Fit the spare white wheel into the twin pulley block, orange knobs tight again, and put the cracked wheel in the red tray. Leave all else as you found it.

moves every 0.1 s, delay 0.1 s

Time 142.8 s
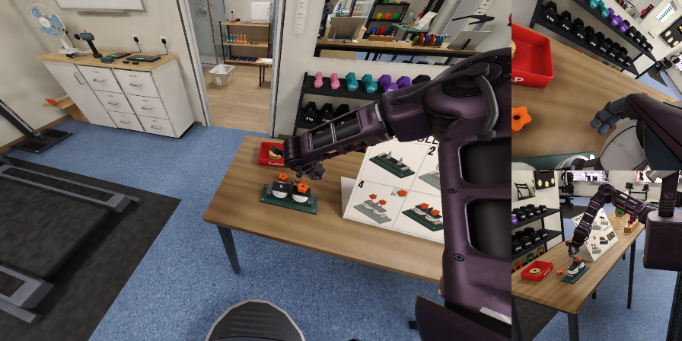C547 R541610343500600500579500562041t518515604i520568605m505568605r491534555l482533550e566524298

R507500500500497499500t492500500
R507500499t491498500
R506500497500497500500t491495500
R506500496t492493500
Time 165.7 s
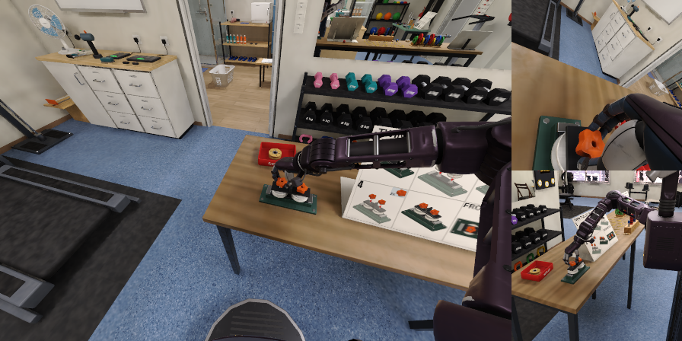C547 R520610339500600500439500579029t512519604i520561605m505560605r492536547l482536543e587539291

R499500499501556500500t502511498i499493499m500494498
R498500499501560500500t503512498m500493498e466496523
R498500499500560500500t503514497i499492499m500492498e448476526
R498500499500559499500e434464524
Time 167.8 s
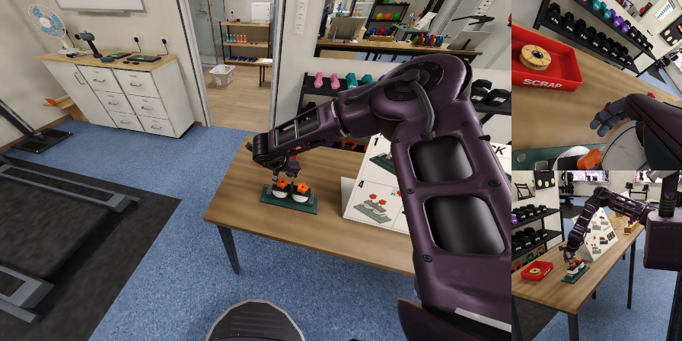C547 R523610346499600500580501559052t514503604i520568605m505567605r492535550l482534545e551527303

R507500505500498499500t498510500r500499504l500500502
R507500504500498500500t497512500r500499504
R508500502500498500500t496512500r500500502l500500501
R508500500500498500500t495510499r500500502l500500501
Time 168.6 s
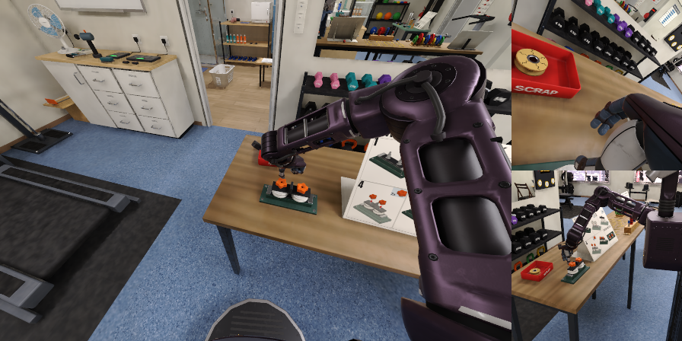C547 R527610348500600500577500564037t515519603i520568605m505568605r492534556l482533550e555527302

R505500494t493493501
R504500493500498500500t495492501
R502500493500498500500t497490501
R500500493500498500500t500491500
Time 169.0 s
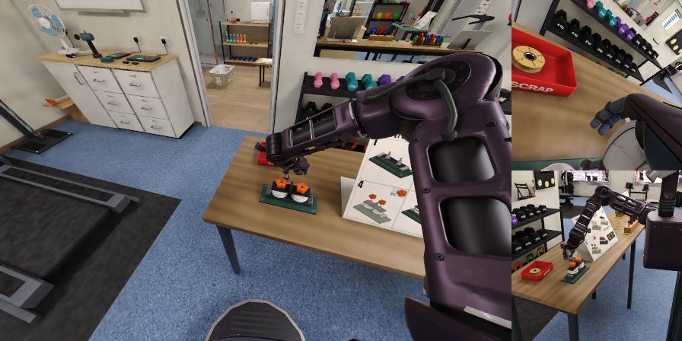C547 R529610347500600500575500566039t508516604i520568605m505568605r492534556l482533550e557526301

R499500492500497500500t501490500
R498500491t502490500
R496500492500498500500t503489500
R494500493500498500500t504489500
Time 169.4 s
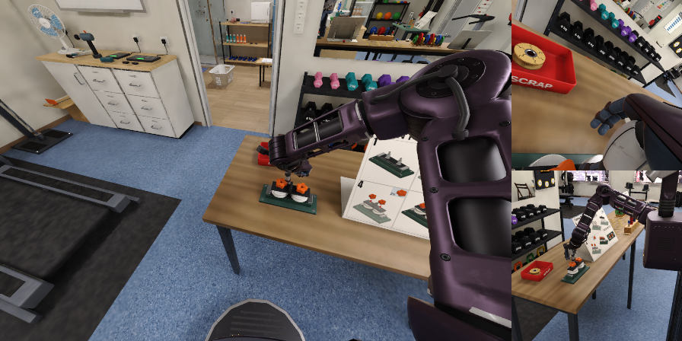C547 R530610344500600500573500568042t508514604i520568605m505568605r492534556l482533550e558525301

R493500493500498500500t504488500
R492500493500498500500t506489500
R491500495500498500500
R491499497500498500500t508494500
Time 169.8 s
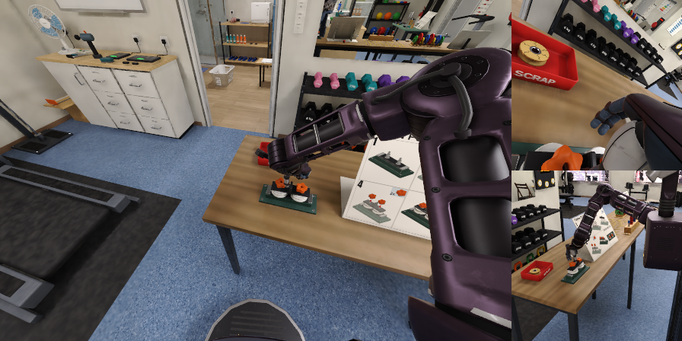C547 R528610342500600500571500570049t508507604i520568605m505568605r492534556l482533550e558525301

R490499498500498500500t509496500
R490499499500498500500t509499501
R490500500500498500500t509502501
R491500502500498500500t508505501
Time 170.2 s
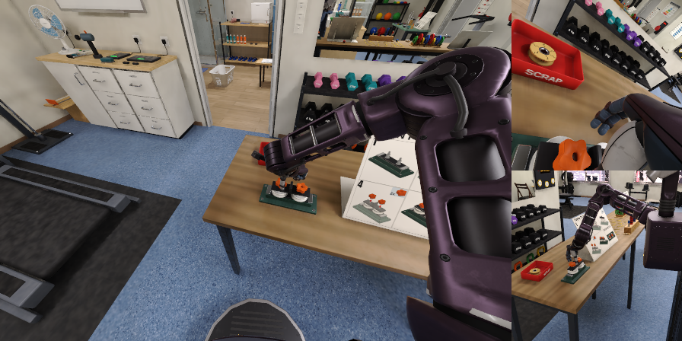C547 R526610341500600500569500572054t511501604i520568605m505568605r492534556l482533550e557525301

R492500503t507507501
R493499504500499500500t506508500
R494499506500498500500t505510500
R494500507501498500500t504511500
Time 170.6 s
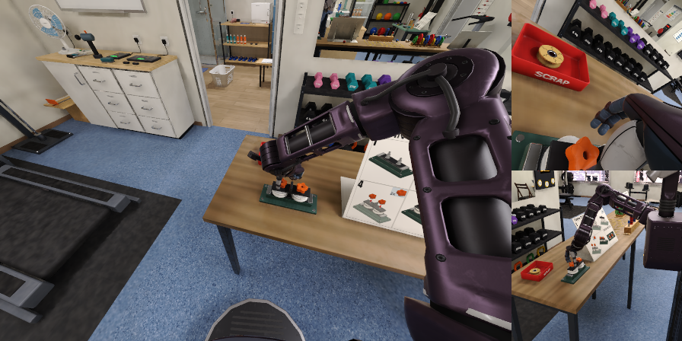C547 R523610342500600499567501574053t514502604i520568605m505568605r492534556l482533550e555525302

R496500508501498500500t503512500
R497500508t502513500
R499499508500498500500t500513500e504507502
R501500508t498513499e507509502
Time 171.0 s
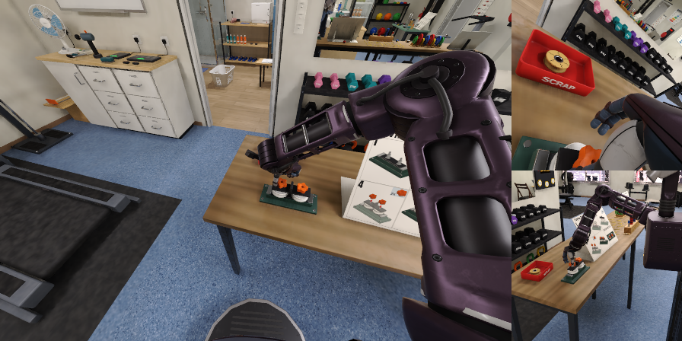C547 R521610345500600500565500576049t518506605i520568605m505568605r492534556l482533550e555526303

R503500507500498499500t497512499e506506501
R504500506t495510499
R504499505500498500500t494508499
R505500504500498500500t493505499
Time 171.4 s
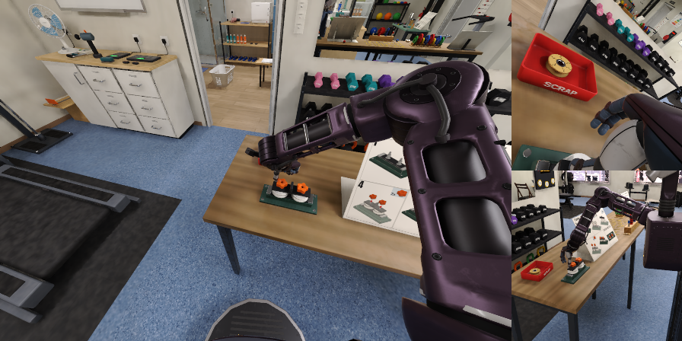C547 R522611348500600500563500577041t518515604i520568605m505568605r492534556l482533550e557528303

R506500503500498500500t493502500
R507500502500498500500t492500500
R507500501500497500500t492498500
R507500499t492495500
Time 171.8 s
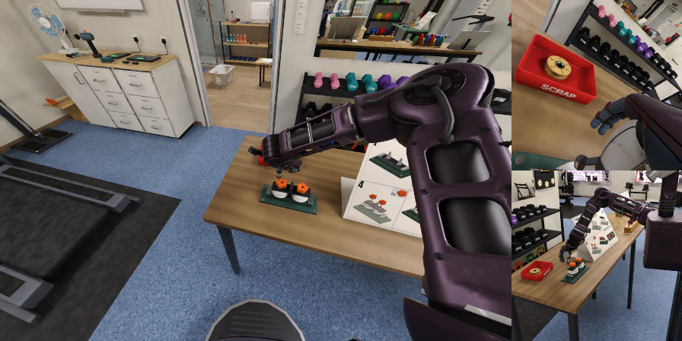C547 R524611350500600500561500579037t515518604i520568605m505568605r492534556l482533550e559528302

R506500497500498500500t493494500
R506500496500498500500t494492500
R505500495500497500500t494490500
R504500494t495489500
